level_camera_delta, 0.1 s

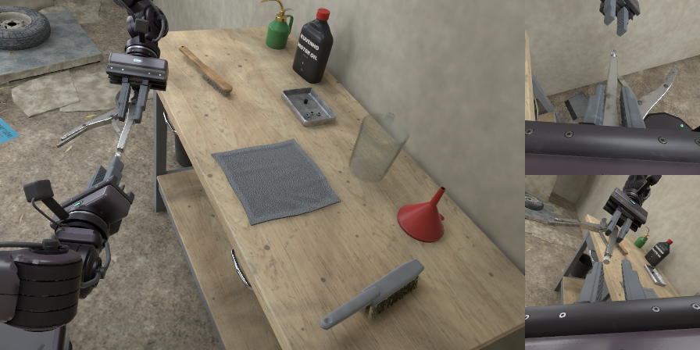R -166 524 518, -1 11 99, 77 -64 8, 22. L -167 531 679, 0 46 -89, -100 0 0, 19. Camera 1600, 12 68 72, 99 -17 0

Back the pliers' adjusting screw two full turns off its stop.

R500501508500500500500 L500499499492500501481
